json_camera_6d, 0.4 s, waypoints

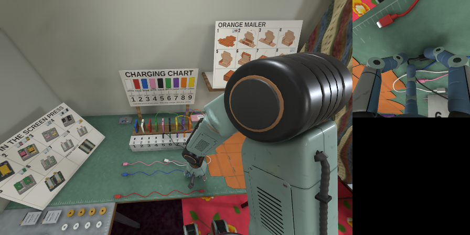R 111 294 653, 17 67 72, -63 -49 61, 27, tips 0 -15 147, 29 17 147, -13 8 147. Base. Camera 695, 0 -71 -71
{"arm": {"position": [0.111, 0.294, 0.653], "rotation": [-0.757, 0.559, -0.338, -0.630, -0.487, 0.605], "gripper": 0.027, "thumb": [0.000, -0.015, 0.147], "index": [0.029, 0.017, 0.147], "middle": [-0.013, 0.008, 0.147]}, "base": [0.000, 0.000, 0.000]}

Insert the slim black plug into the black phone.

{"arm": {"position": [0.110, 0.293, 0.655], "rotation": [-0.757, 0.559, -0.337, -0.629, -0.488, 0.605], "gripper": 0.027, "thumb": [0.000, -0.015, 0.146], "index": [0.029, 0.017, 0.147], "middle": [-0.014, 0.008, 0.147]}, "base": [0.000, 0.000, 0.000]}
